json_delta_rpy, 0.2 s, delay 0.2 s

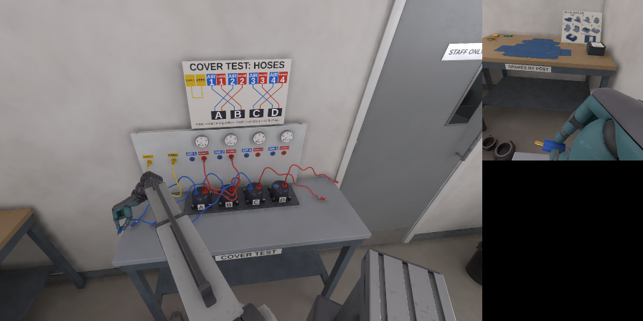R 687 -206 958, -17 53 -83, 95 30 0, 0, tips 13 37 122, 17 57 121, 7 32 70, -7 29 63, -17 29 68. Base. Head -64 35. Camera -8 91 1696, 35 -74 -58, -90 -43 0

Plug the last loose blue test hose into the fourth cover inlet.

{"arm": {"position": {"x": -0.8, "y": -0.8, "z": -6.1}, "rotation": {"roll": -0.6, "pitch": -0.2, "yaw": -2.8}}}
